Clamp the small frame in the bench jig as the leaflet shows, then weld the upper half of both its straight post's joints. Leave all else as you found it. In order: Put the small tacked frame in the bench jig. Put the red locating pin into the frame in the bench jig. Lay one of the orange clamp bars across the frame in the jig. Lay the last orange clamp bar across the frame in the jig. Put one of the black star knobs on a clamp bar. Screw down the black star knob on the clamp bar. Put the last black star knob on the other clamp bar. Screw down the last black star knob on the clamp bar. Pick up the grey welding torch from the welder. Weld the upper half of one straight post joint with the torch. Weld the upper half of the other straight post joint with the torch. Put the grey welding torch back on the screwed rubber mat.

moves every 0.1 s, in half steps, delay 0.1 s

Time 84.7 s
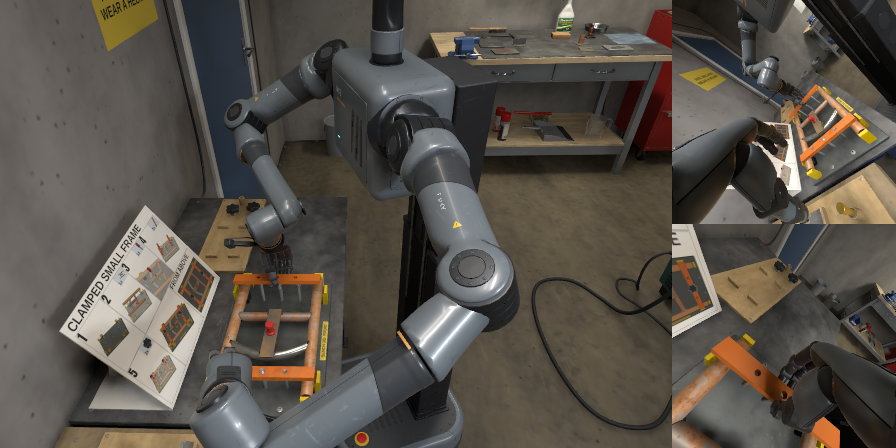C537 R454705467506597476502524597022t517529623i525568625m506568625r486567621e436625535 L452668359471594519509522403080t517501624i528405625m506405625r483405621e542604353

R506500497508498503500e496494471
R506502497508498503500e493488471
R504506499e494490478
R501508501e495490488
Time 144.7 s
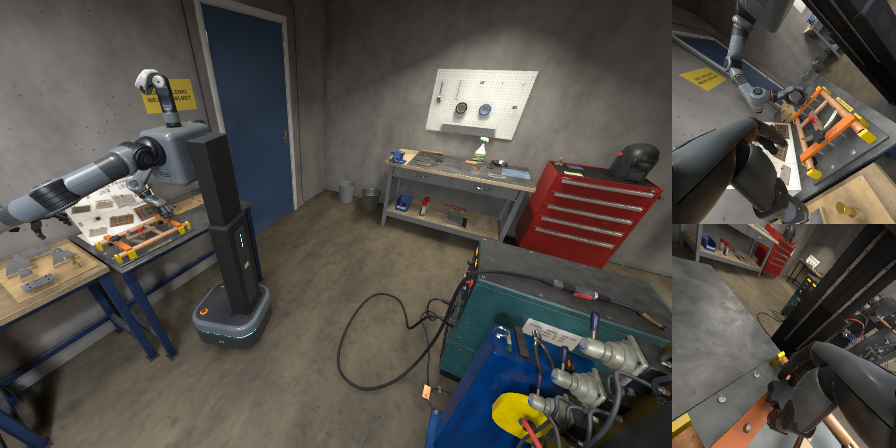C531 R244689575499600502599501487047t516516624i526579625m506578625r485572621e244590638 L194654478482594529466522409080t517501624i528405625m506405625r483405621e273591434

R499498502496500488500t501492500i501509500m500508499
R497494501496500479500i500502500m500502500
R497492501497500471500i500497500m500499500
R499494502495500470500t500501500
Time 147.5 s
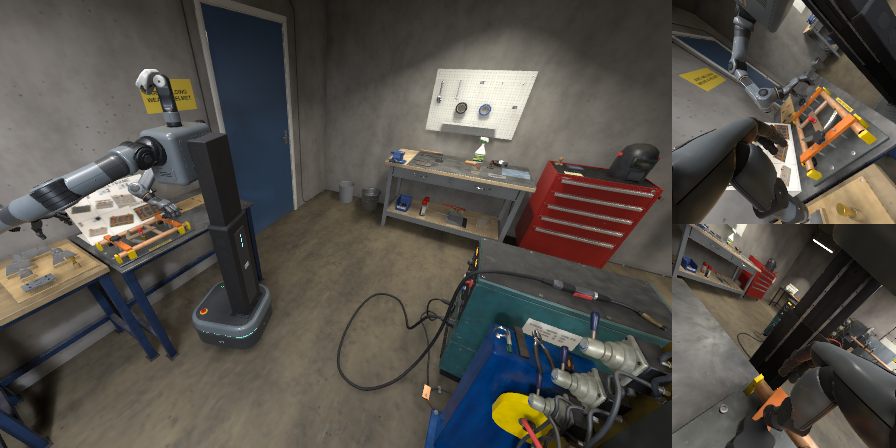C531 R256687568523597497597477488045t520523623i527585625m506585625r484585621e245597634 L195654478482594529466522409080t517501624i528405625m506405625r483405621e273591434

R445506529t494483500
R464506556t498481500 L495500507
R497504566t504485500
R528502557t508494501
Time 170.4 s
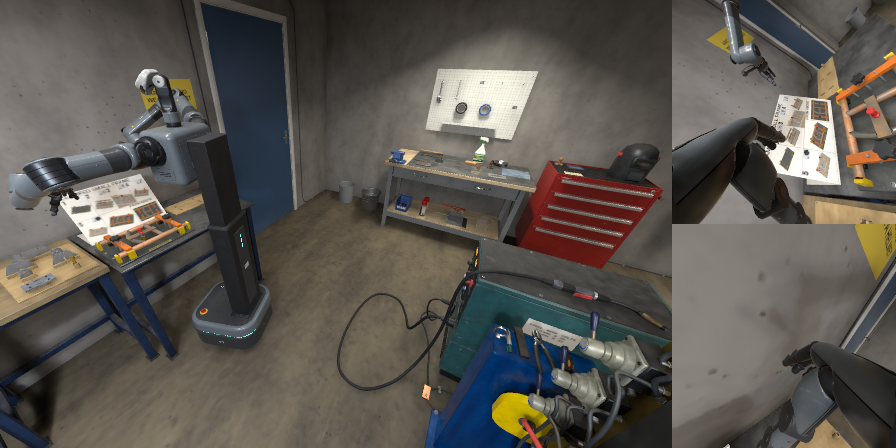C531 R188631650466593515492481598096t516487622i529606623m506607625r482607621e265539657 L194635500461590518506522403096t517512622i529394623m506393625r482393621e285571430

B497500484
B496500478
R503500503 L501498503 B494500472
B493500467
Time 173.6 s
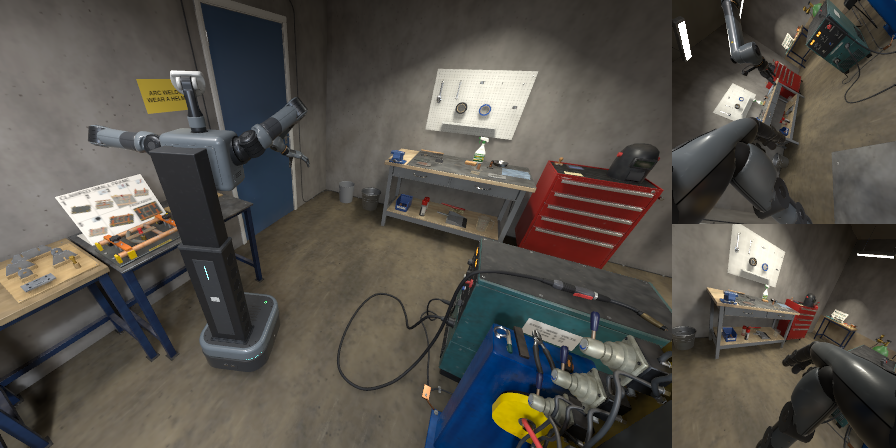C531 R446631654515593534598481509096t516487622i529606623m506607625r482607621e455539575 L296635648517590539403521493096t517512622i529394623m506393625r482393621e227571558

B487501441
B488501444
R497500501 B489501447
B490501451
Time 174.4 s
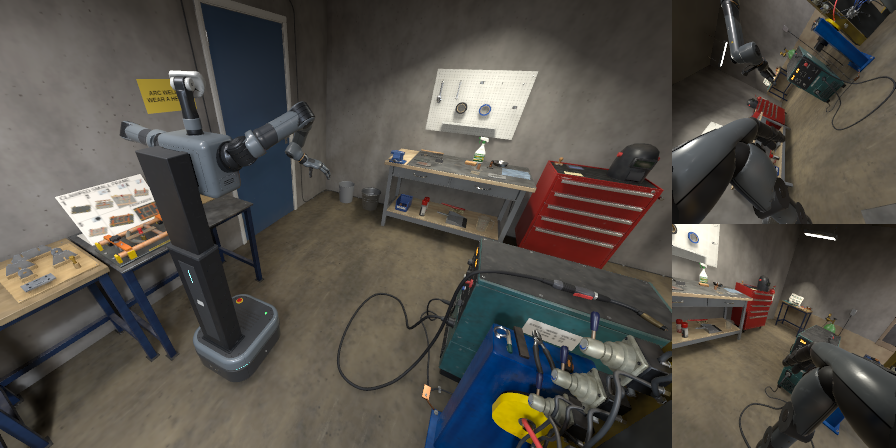C531 R480631609525593528596481478096t516487622i529606623m506607625r482607621e464539533 L335635648528591532405521523096t517512622i529394623m506393625r482393621e241571583

B496501478
R499500502 B497501483
R498502504 L499500502 B498501488
hold
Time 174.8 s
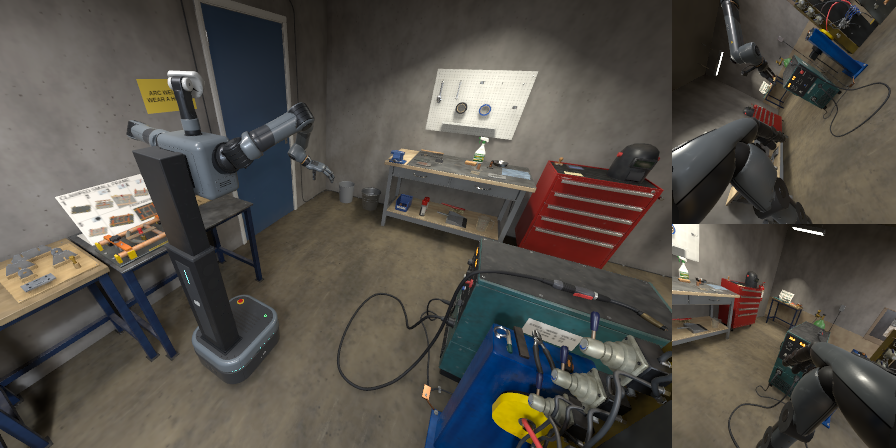C531 R484631600526593527594481473096t516487622i529606623m506607625r482607621e464539526 L342635647530590530407522529096t517512622i529394623m506393625r482393621e244571587

hold
hold
B500500500
hold
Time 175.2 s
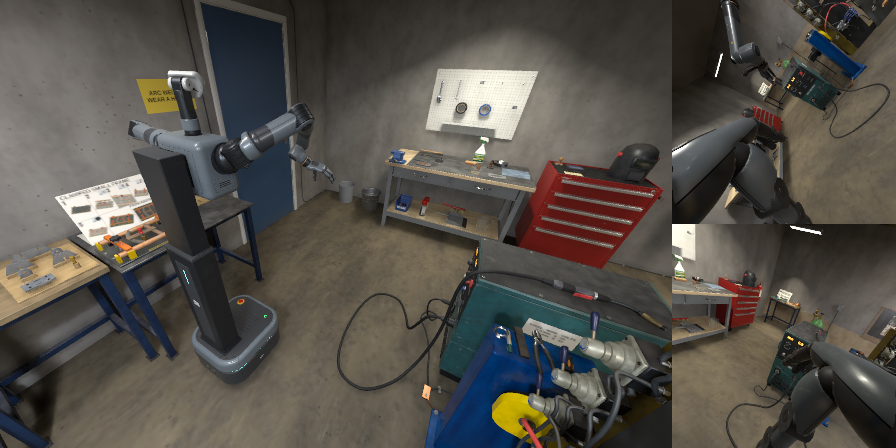C531 R484631599527593526594481472096t516487622i529606623m506607625r482607621e464539526 L343635647530590530407522529096t517512622i529394623m506393625r482393621e244571587

hold
hold
hold
hold
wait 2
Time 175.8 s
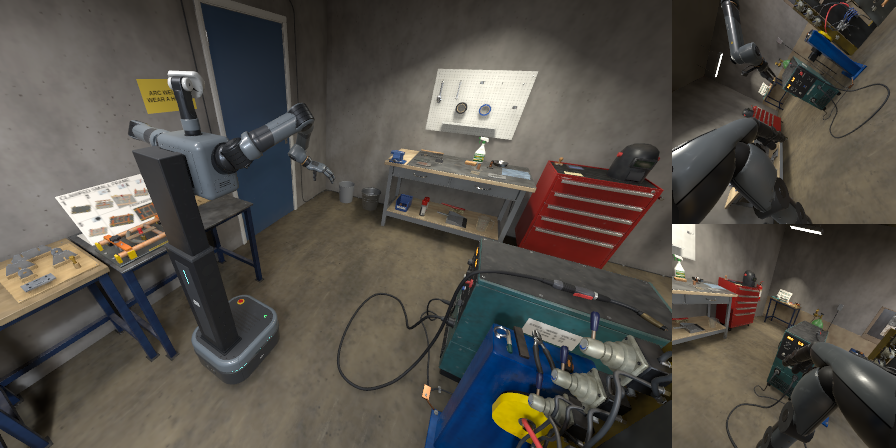C531 R485631599527593526594481472096t516487622i529606623m506607625r482607621e464539526 L343635647530590530407522529096t517512622i529394623m506393625r482393621e244571587

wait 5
B500500497
B500500484
B500500467
R503500497 L504498500 B500500455
B500500459
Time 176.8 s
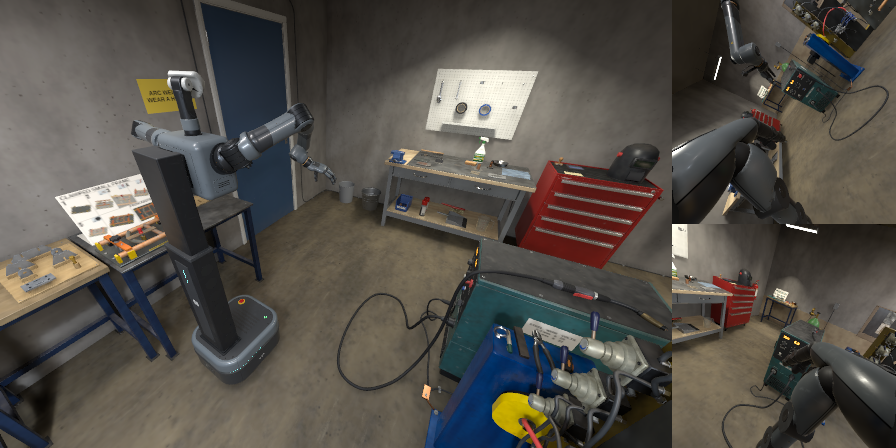C531 R489631591529593524592481466096t516487622i529606623m506607625r482607621e465539516 L351635647532590528409522535096t517512622i529394623m506393625r482393621e251571596

B500500474
B501500492
R491498505 L491502501 B503500500
B506500500
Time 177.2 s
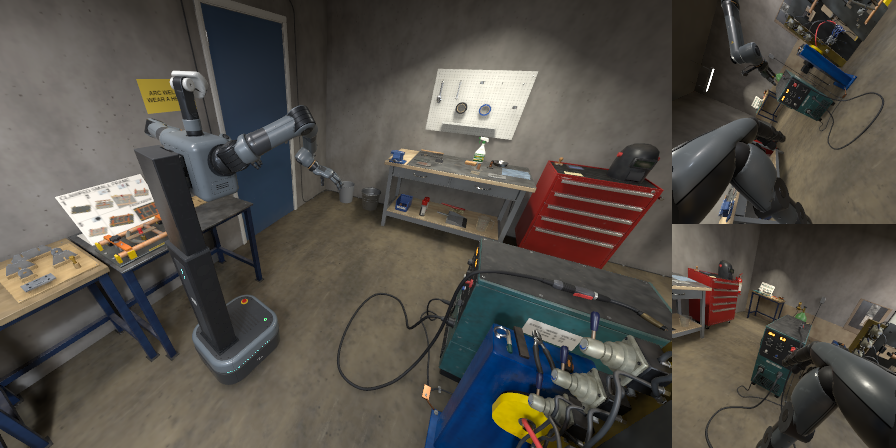C531 R496632580530593523590481460096t516487622i529606623m506607625r482607621e466539510 L362635646534591526411521541096t517512622i529394623m506393625r482393621e256571601

R498500504 B510500496
B513500491
B517500487
B520500484
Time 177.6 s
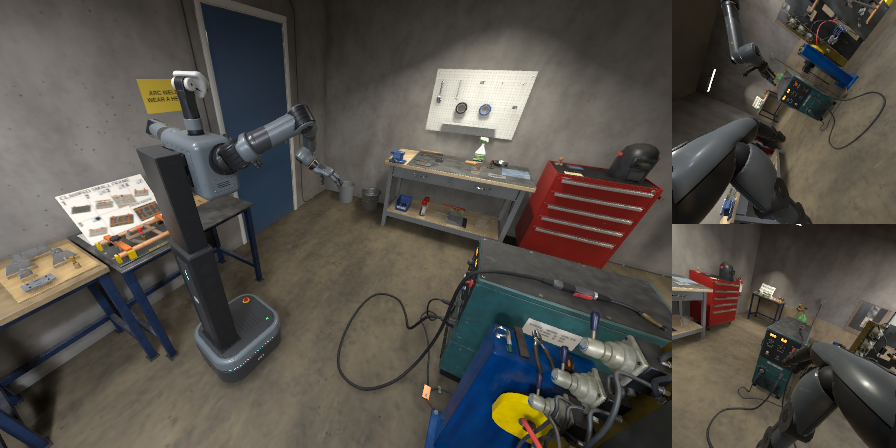C531 R499631583530593522589481459096t516487622i529606623m506607625r482607621e469539513 L365635650534590525412522542096t517512622i529394623m506393625r482393621e261571606

B523499483
B526499481
B530499480
L504500502 B533499479
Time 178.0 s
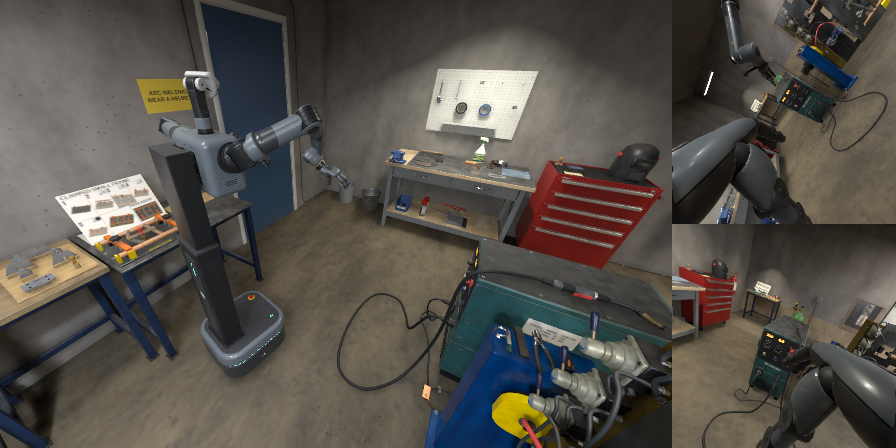C531 R509631584531593521587481455096t516487622i529606623m506607625r482607621e476539516 L378635657535590524414522546096t517512622i529394623m506393625r482393621e273571619

R504502500 B536499476
B538499475
B541498473
L500500500 B544498472
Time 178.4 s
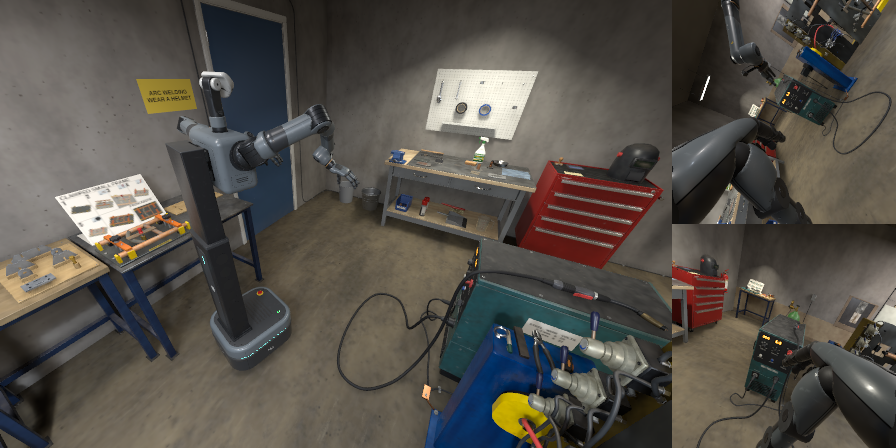C531 R524631586532593519584481449096t516487622i529606623m506607625r482607621e487539520 L399635668537590521417522551096t517512622i529394623m506393625r482393621e291571637

B547498472
B550498473
B552498470
B554498469
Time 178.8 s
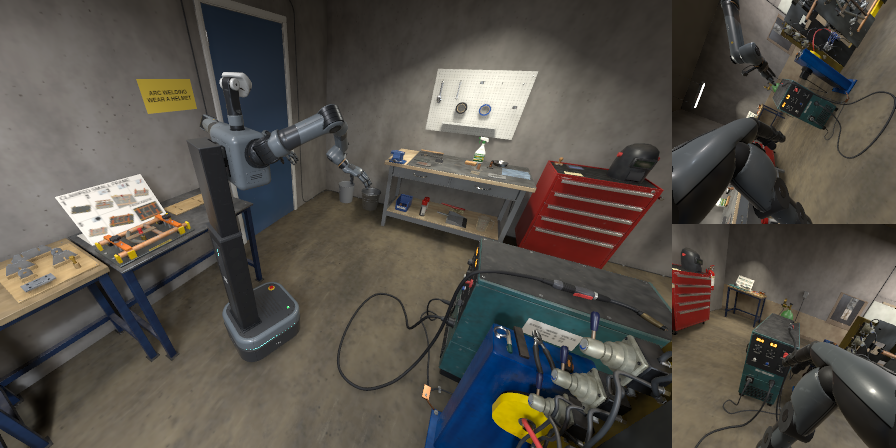C531 R543631586534593516579481442096t516487622i529606623m506607625r482607621e501539524 L426635679539590518422522559096t517512622i529394623m506393625r482393621e317571659

B556498468
B559498467
B560497466
B562497465
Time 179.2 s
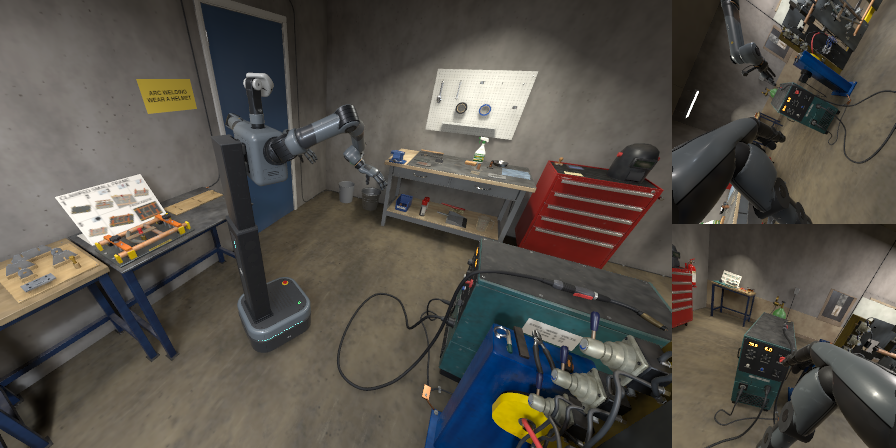C531 R567631584536593512573481434096t516487622i529606623m506607625r482607621e519539527 L460635689540590514428522566096t517512622i529394623m506393625r482393621e350571680

B564497465
B565497465
R501500498 B567497463
B568497462
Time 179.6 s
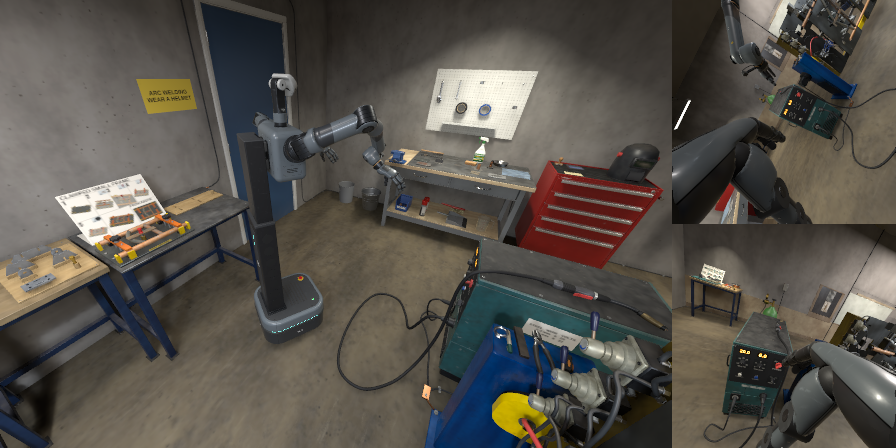C531 R593631580537593508565481426096t516487622i529606623m506607625r482607621e539539529 L499635696542590509437522574096t517512622i529394623m506393625r482393621e389571701

B569497462
B570497461
B571497460
B571497459
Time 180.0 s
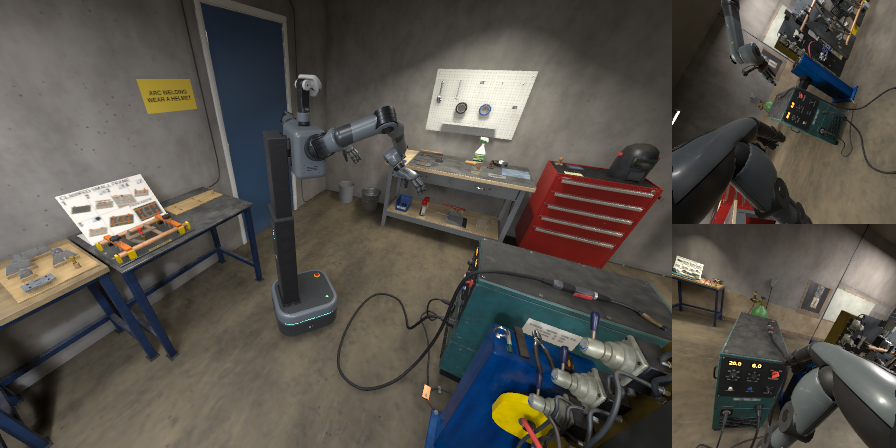C531 R620631572537593503555481419096t516487622i529606623m506607625r482607621e560539528 L541635699542590504446522582096t517512622i529394623m506393625r482393621e433571717

B571497460
B572497460
B572497459
L501500498 B571497459
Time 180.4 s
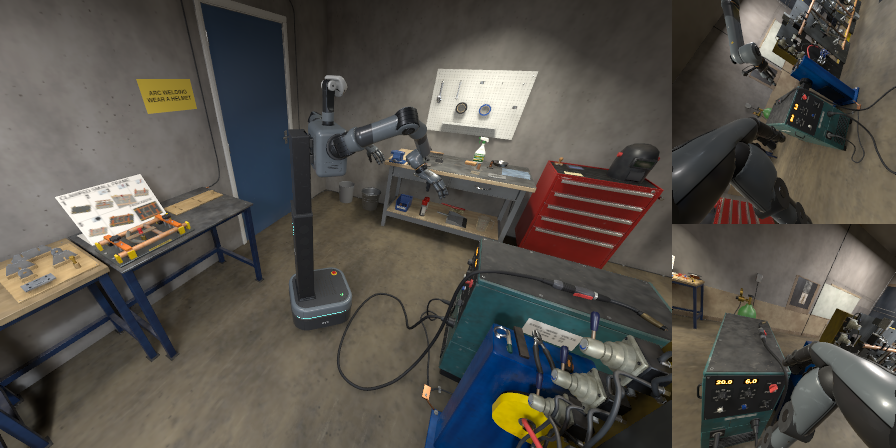C531 R647631561537593499544481412096t516487622i529606623m506607625r482607621e582539524 L585635697543590498457522588096t517512622i529394623m506393625r482393621e480571728

B572497459
B571497460
B571497460
B570497460
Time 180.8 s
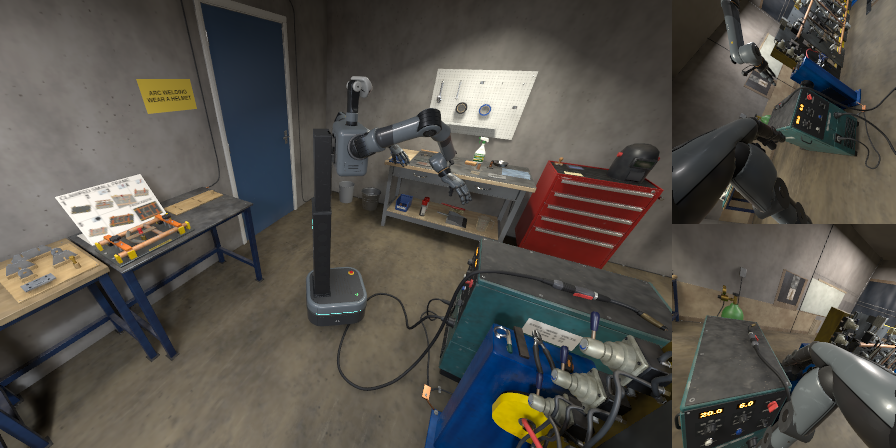C531 R672631546537593494533481407096t516487622i529606623m506607625r482607621e603539518 L628635688542590493469522593096t517512622i529394623m506393625r482393621e528571733

B569497461
B567497462
B566497463
B565497464
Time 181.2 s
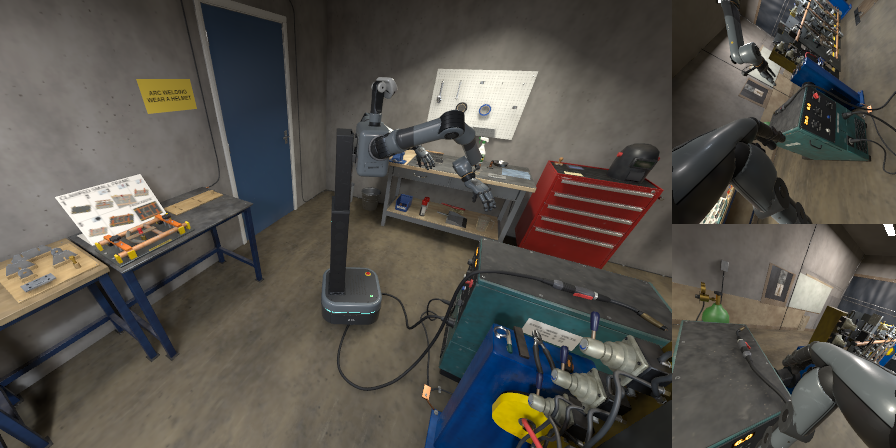C531 R694631528536593489521481404096t516487622i529606623m506607625r482607621e621539509 L668635675541591488481522596096t517512622i529394623m506393625r482393621e574571732

B564497465
B562498467
B561498468
B558498469
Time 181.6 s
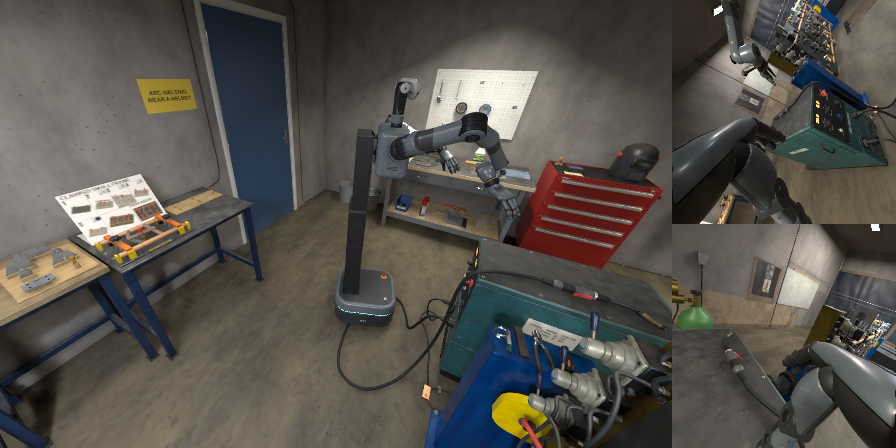C531 R712631509534593485510481402096t516487622i529606623m506607625r482607621e638539499 L703635659539591483492522597096t517512622i529394623m506393625r482393621e616571726

B556498469
B554498471
B552499473
B549499475
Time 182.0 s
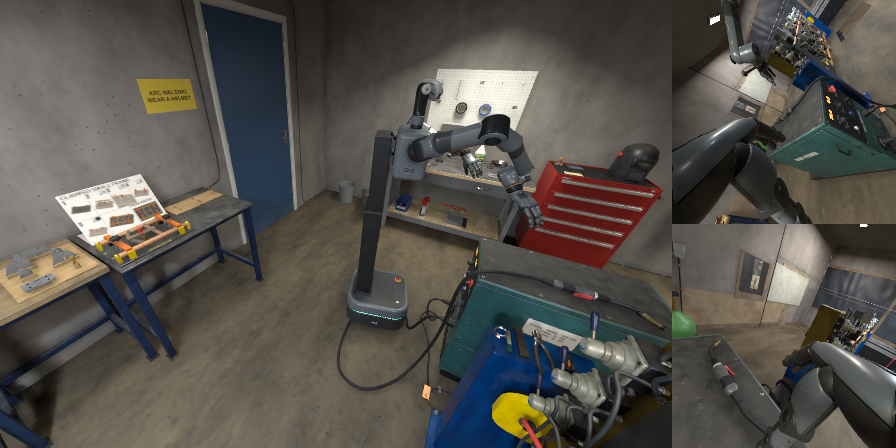C531 R726631491533593482500481402096t516487622i529606623m506607625r482607621e651539489 L733635641537591479502522598096t517512622i529394623m506393625r482393621e652571717

B547499475
B544499475
B541499478
B538499480
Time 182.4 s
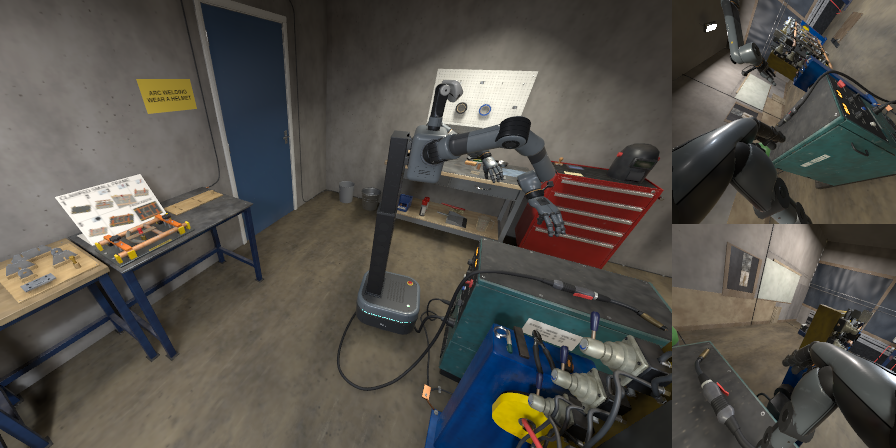C531 R737632476531593479492481402096t516487622i529606623m506607625r482607621e661539480 L755635624535591476510522597096t517512622i529394623m506393625r482393621e680571708

B536499481
R499500502 L497498503 B533500484
B530500486
L499500502 B526500486
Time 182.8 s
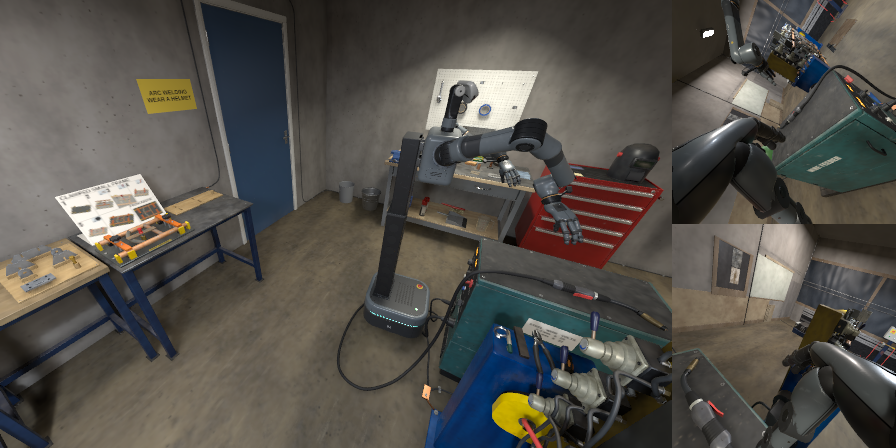C531 R744632464530593478486481403096t516487622i529606623m506607625r482607621e669539473 L771635611534591474515521596096t517512622i529394623m506393625r482393621e700571699

B523500486
B520500489
B517500491
B513500492
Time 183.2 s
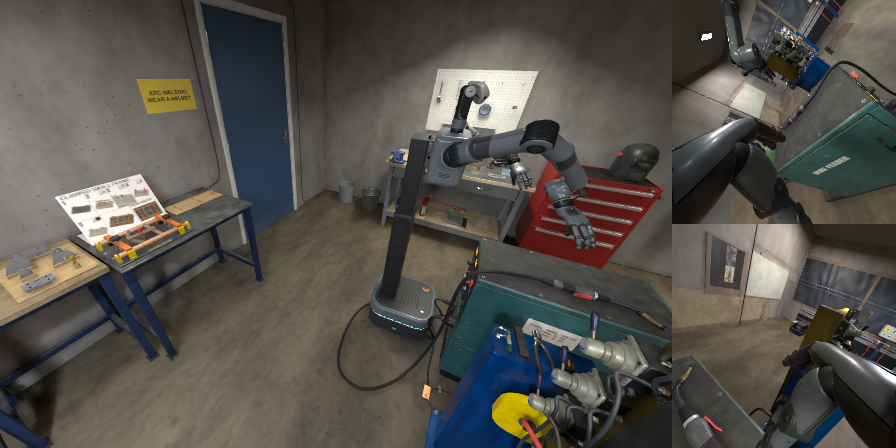C531 R749632456529593476482481403096t516487622i529606623m506607625r482607621e674539468 L781635602533591473519522596096t517512622i529394623m506393625r482393621e712571693

B510500493
B507500494
hold
hold
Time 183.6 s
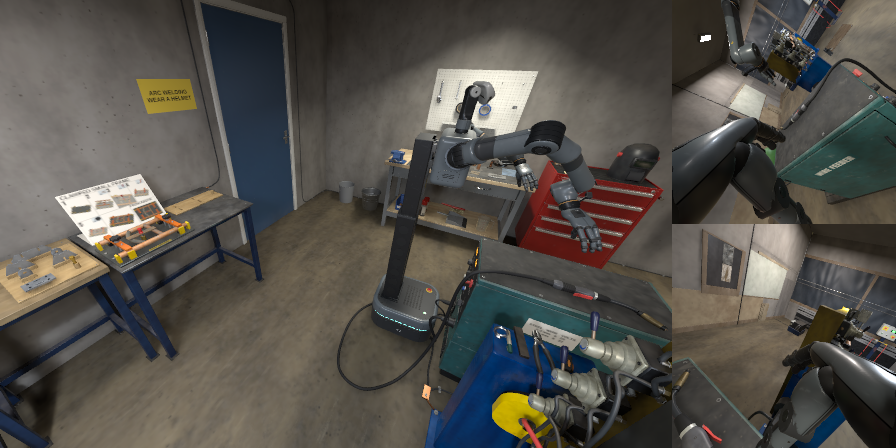C531 R750632453529593476481481404096t516487622i529606623m506607625r482607621e675539467 L785635598533591473520522596096t517512622i529394623m506393625r482393621e716571691

hold
hold
hold
hold
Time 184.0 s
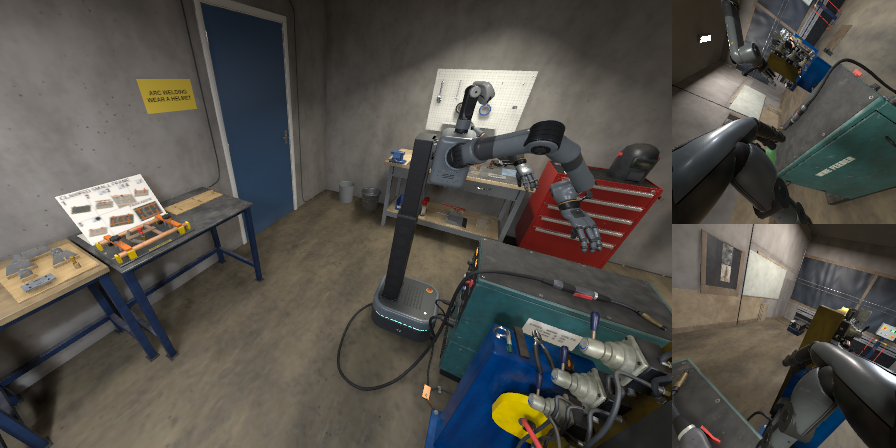C531 R750631453529593476481481404096t516487622i529606623m506607625r482607621e675539467 L785635598533590473521522595096t517512622i529394623m506393625r482393621e716571691

hold
hold
hold
hold
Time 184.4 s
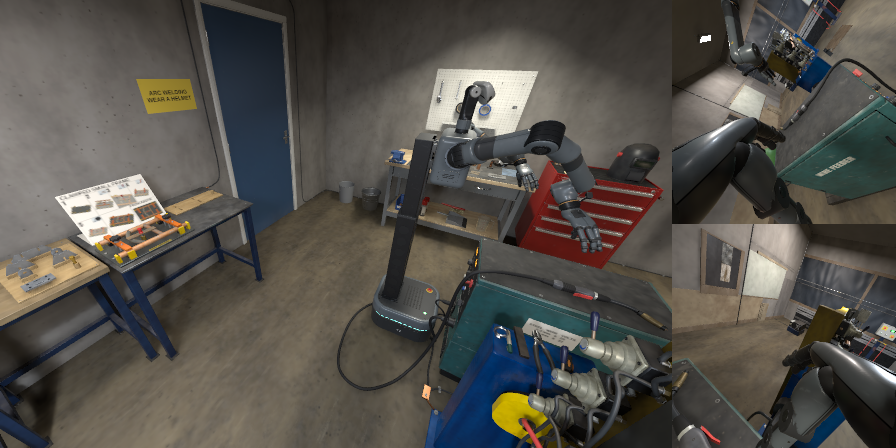C531 R750632453529593476481481404096t516487622i529606623m506607625r482607621e675539467 L785635598533590473521522595096t517512622i529394623m506393625r482393621e717571691

hold
hold
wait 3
R500502500 L500502500
R500512500e500512500 L499512502e500512500
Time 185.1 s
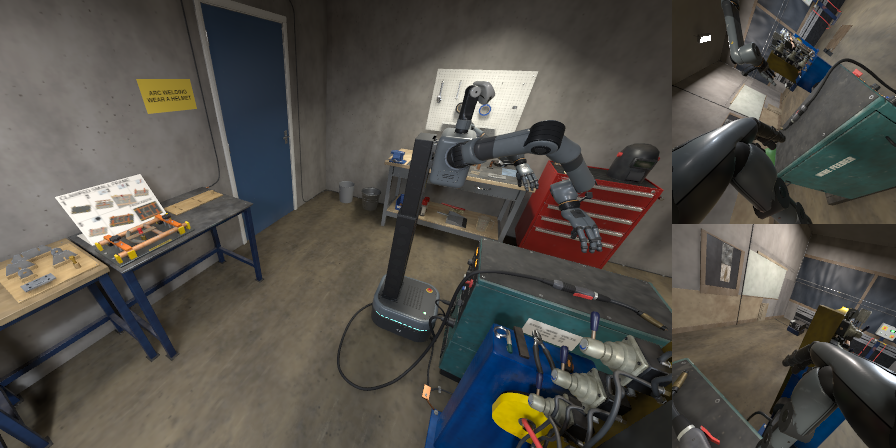C531 R750632453529593476481481404096t516487622i529606623m506607625r482607621e675539467 L785635598533590473521522595096t517512622i529394623m506393625r482393621e717571691

R500526500e498526499 L500526500e500526500
R500540500e500538500 L501540498e500540500
R500550500e504546500 L501550498e503546499
R500550500e504544500 L500550500e502546501
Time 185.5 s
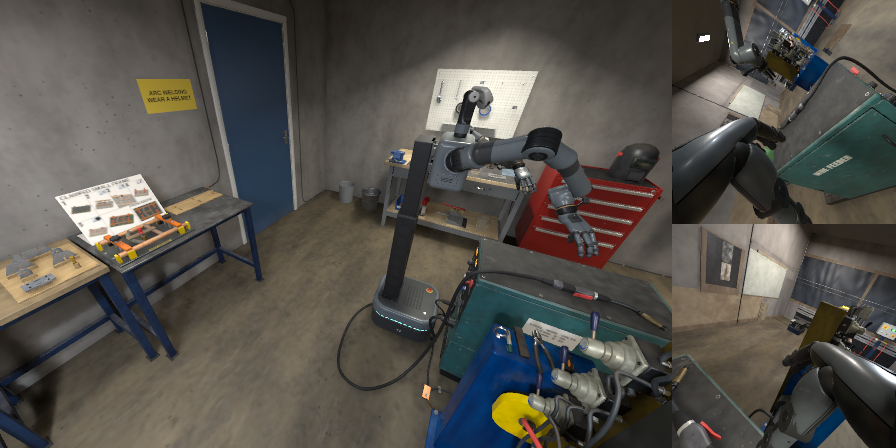C531 R750640453529593476481481404096t516487622i529606623m506607625r482607621e675547467 L785644598533590473521522595096t517512622i529394623m506393625r482393621e717579691

R500540500e502540501 L500540500e500540500
R500536500e498538499 L500536500e500538500
R498536499e498538499 L498536499e500538500
R498538499e500538500 L498538499e500538500
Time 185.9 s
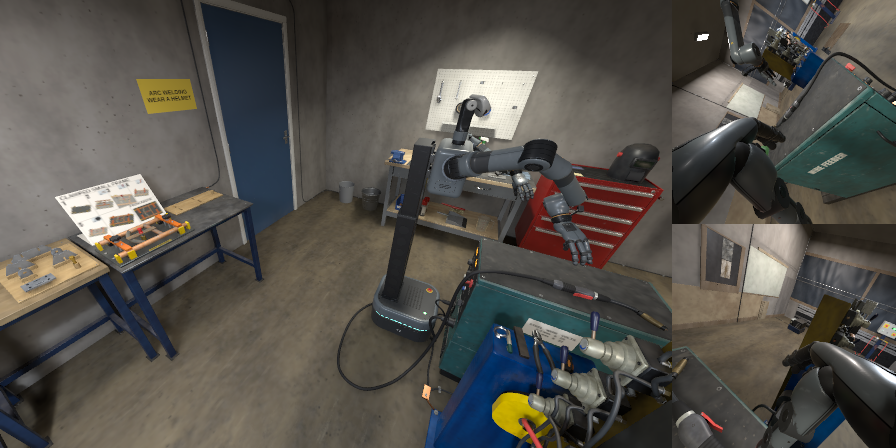C531 R750649453529593476481481404096t516487622i529606623m506607625r482607621e675556467 L785653598533590473521522595096t517512622i529394623m506393625r482393621e717588691

R500538500e500538500 L500538500e500538500
R500538500e500538500 L500538500e500538500
R500534500e499536502 L500536500e500536500
R500526500e494534500 L500528500e498532499
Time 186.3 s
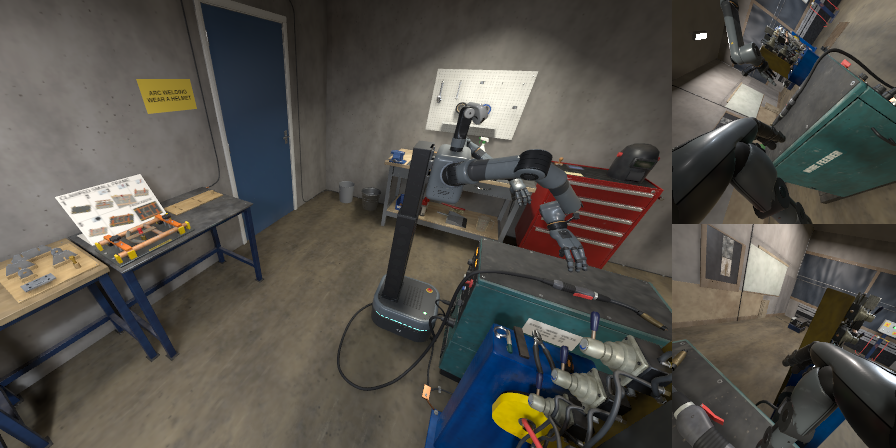C531 R750658453529593476481481404096t516487622i529606623m506607625r482607621e675564467 L785661598533590472521522595096t517512622i529394623m506393625r482393621e717596691

R500514500e494522500 L500512500e498518499
hold
hold
hold
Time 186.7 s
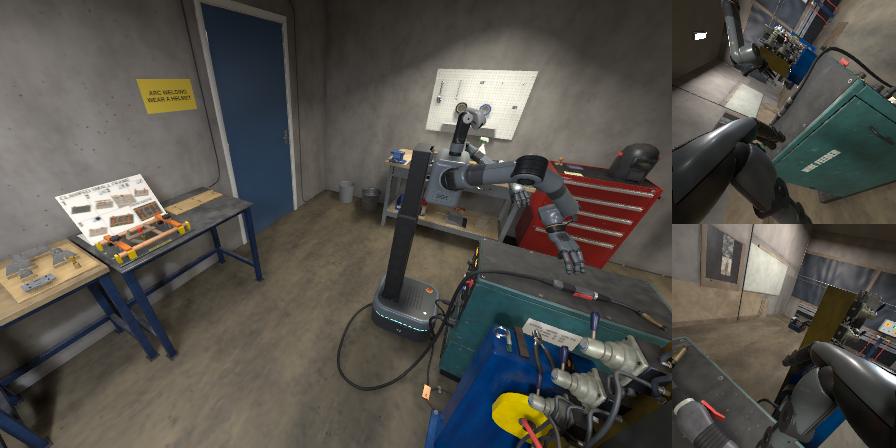C531 R750659453529593476481481404096t516487622i529606623m506607625r482607621e674567467 L785662598533590473521522595096t517512622i529394623m506393625r482393621e717598691

hold
hold
R500500500
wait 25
R504498500503502503500t500507502i499495501m500499500r500498500 L496502488t500493502i500501501m500502500r500501500
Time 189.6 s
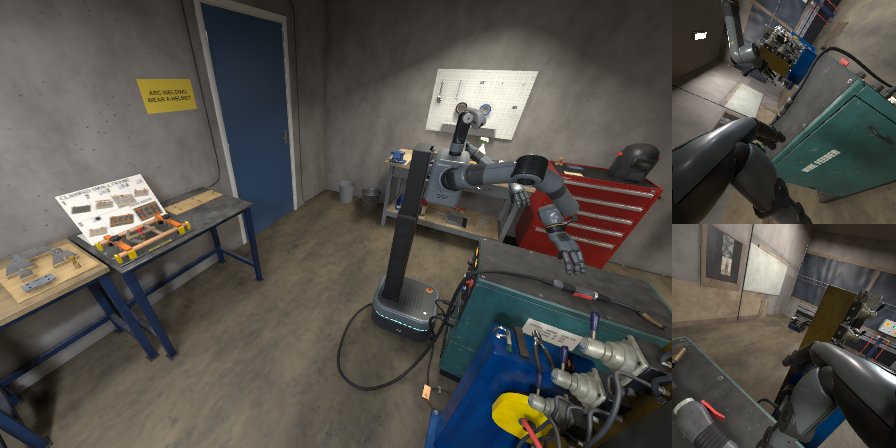C531 R750659453529593476481481404096t516487622i529606623m506607625r482607621e675567467 L785663598533590473521522595096t517512622i529394623m506393625r482393621e717598691

R511496500506504507500i499493501m500495500r500495500 L491504470500502500500t500486502i499507501m500507500r501507500
R520496499508508512500 L485506446500504500500t500483501i499511501m500512500r501512500
R529494499512512518500m500496499r500495500 L479508424500504500500t500488500i499514500m500512500r501511500
R537492500515514521500t500502501i500499501m500501500 L476510410500506500500t500490500i499512500m500512500r501511500
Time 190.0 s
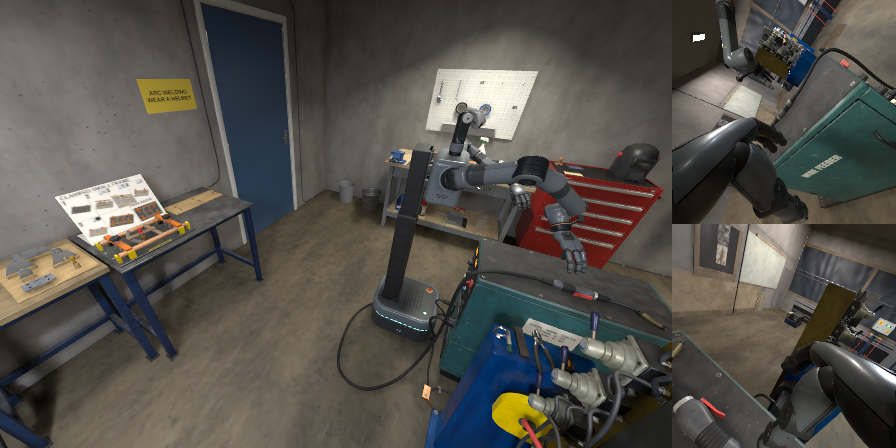C531 R753658453519596481476485404090t516494624i528599625m506602625r483602621e679568468 L781664587532591472523521595074t517496624i528406625m506405625r483404621e722601688

R539490501517516522500t500506501i500497501m500499500 L474512401498508499500t500493500i499512500m500512500r501512500
R539490501517516522500t501500500i500499500m500497500r500499500 L470512395497508501500t500492500i499512500m500512500r501511500
R539490501517516522500t500499499i500501499 L469510396499506502500i500505500m500510500r501511500
R539490499519516523500t500497499 L469510396500506500500i500504500m500505500r500505500
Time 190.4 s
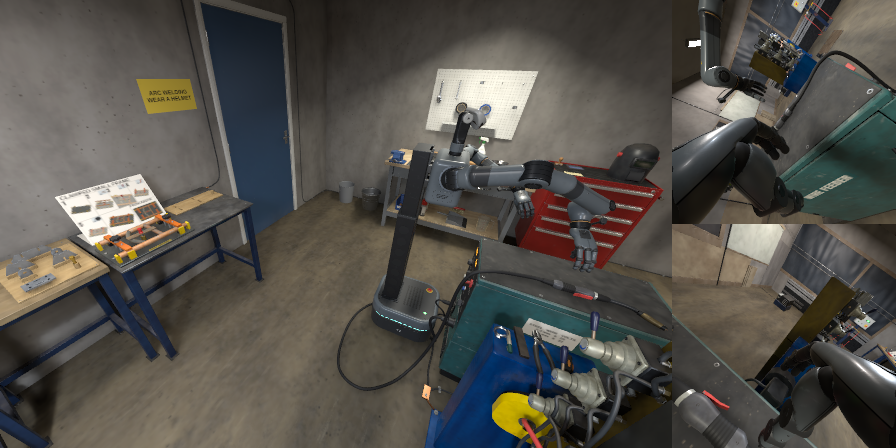C531 R761656454500600493466493406086t517496624i528598625m506600624r483599621e689574473 L775667565530591470528521594051t517487624i527420625m506419625r484418621e735611679

R538490498519514523500i500501500 L470510395498506499500t500497500i500502500m500503500r500504500
R536492497516514519500 L472510395497508501500t500493499i500506499m500502499
R531494498512512518500 L471510397497508501500t500499500i500501500m500501500e551536424
R522496498510510513500 L468510398500506500500t500494500i500504500m500503500e546532420
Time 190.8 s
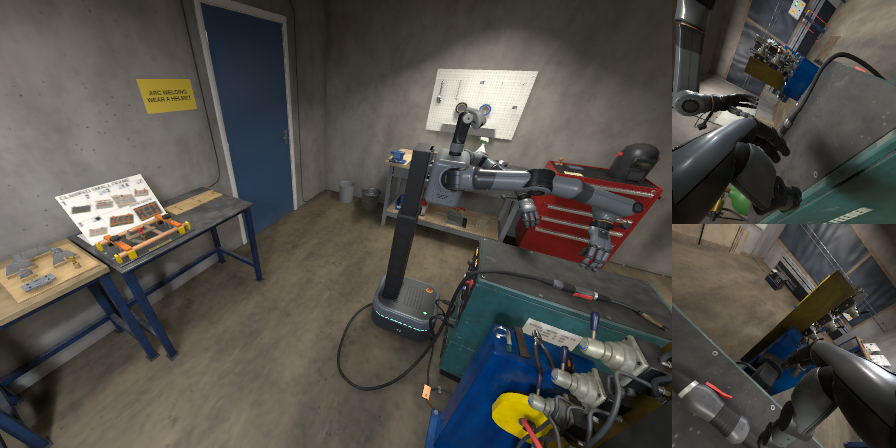C531 R768655454483598507456499410088t517495624i528599625m506599624r483599621e701585482 L768670542528591468533522592042t517482623i526424624m506422624r485422621e748618663

R513496501506506507500 L468510398500506500500t500502500i500498500m500500501e542526414
R504496500 L469510396498506499500t500502500e536522409
R501498498500500500500 L469510396498508499500i500498500m500499500e530518406
L468510398498508499500e523518403
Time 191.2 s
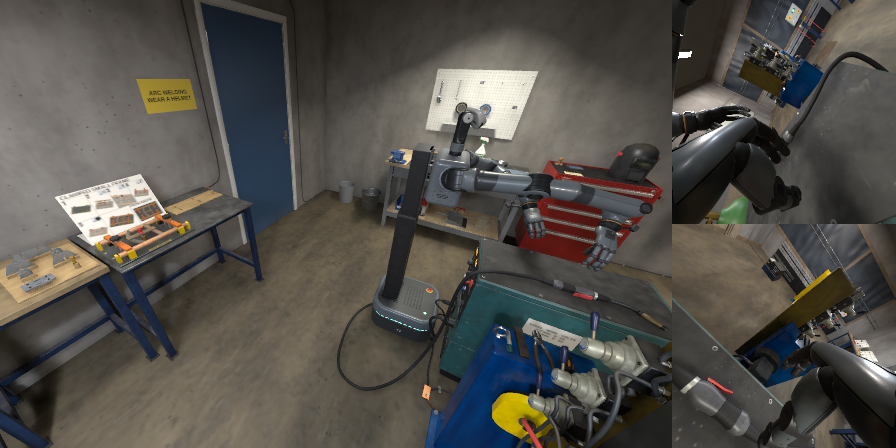C531 R770654454480597511454500411088t517495624i528599625m506599624r483599621e704589485 L761672519527590467537522590044t517483623i526423624m506423625r485422621e756623643

L470512399500506500500e514520402
L472512400500506500500e506518401
L472510400497506501500
R499498502 L474510407497506501500
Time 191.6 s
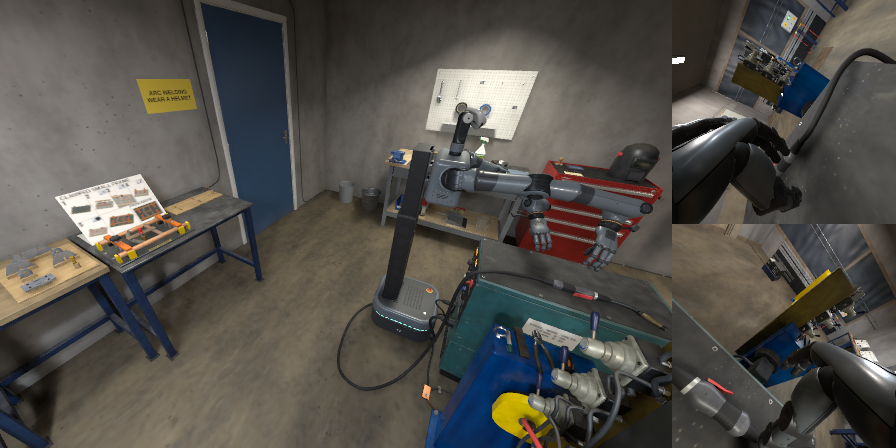C531 R770654454480597510454500411088t517495624i528599625m506599624r483599621e704589485 L755675497525591466542522588045t517484623i526423624m506423625r485422621e757627621

L475508418498504499500
R500500500 L483506441498504499500
L491504464
L498502484
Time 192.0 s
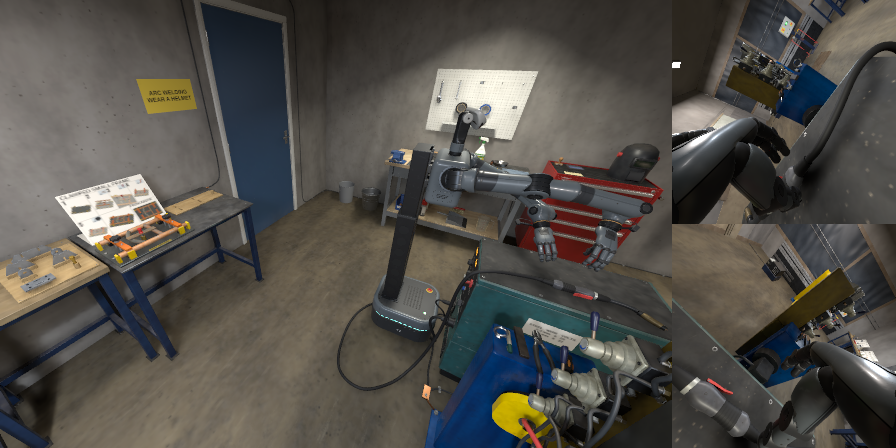C531 R770654454480597510454500411088t517495624i528599625m506599624r483599621e704589485 L750677483524591465545522587045t517484623i526423624m506422625r485422621e754629607

R501498503
hold
R498500499
R498500499
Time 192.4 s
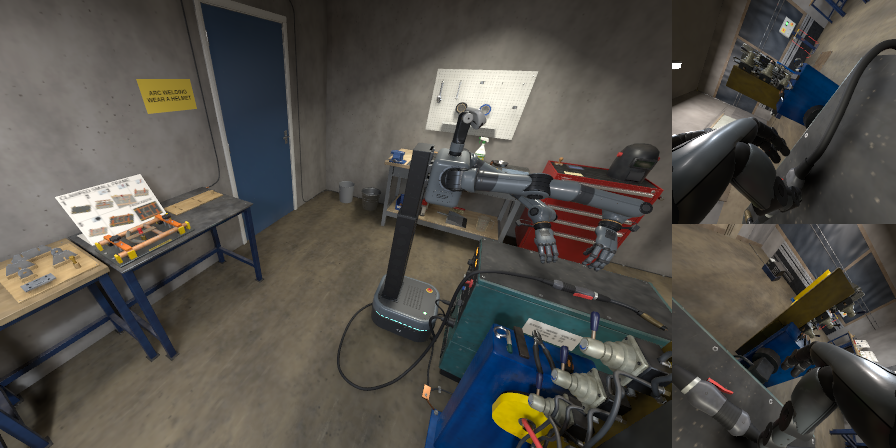C531 R770654455480597510454500411088t517495624i528599625m506599624r483599621e704589485 L750677483524590464544523587045t517484623i526423624m506422625r485422621e754629606

hold
L498500499
L498504495
L494510489
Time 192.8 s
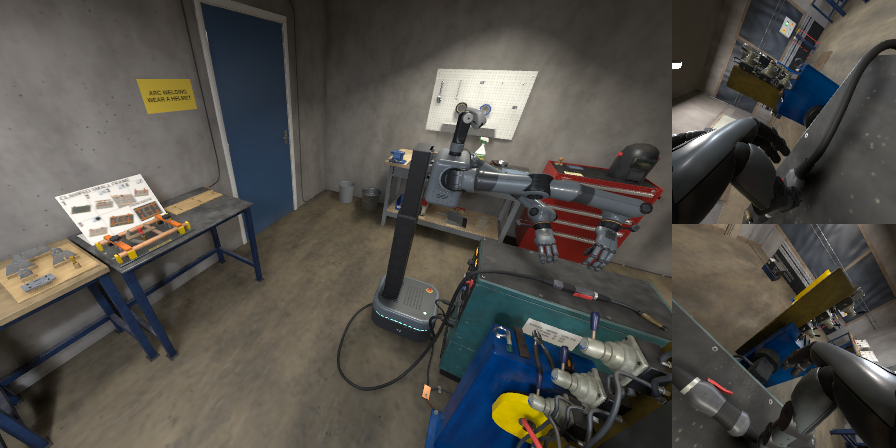C531 R770654455480597510454500411088t517495624i528599625m506599624r483599621e704589485 L750677482524590464544523587045t517484623i526423624m506422625r485422621e754629606

L486522481
L483532473
L479538467
L478540465
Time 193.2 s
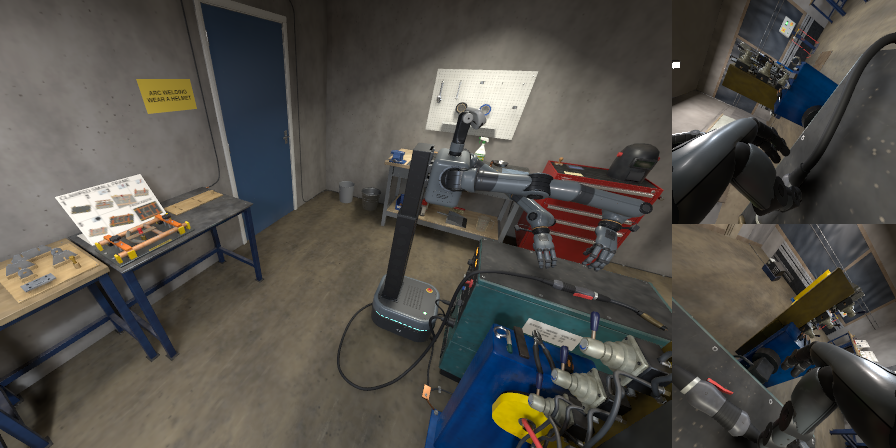C531 R770654455480597510454500411088t517495624i528599625m506599624r483599621e704589485 L747684477523590464544523587045t517484623i526423624m506422625r485422621e751632600

L480538470
L484536476
L489532485
L494526493
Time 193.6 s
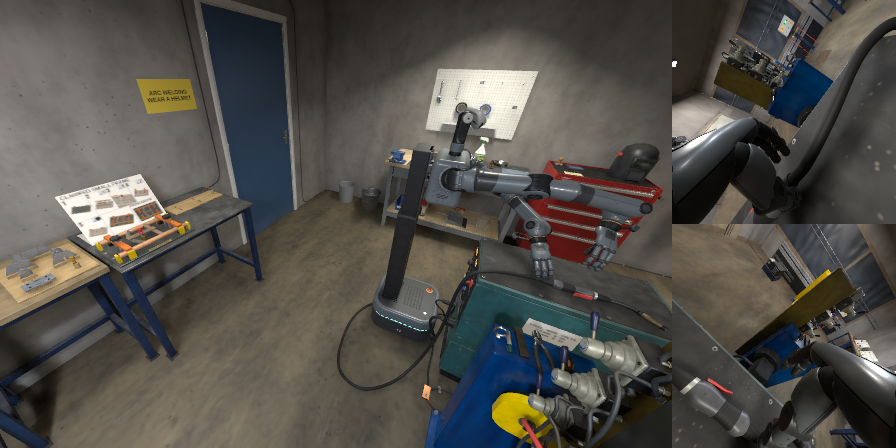C531 R770654454480597510454500411088t517495624i528599625m506599624r483599621e704589485 L743692471524590464544523587045t517484623i526423624m506422625r485422621e746637594

L499524497
L500520500
L500514500
L498508499
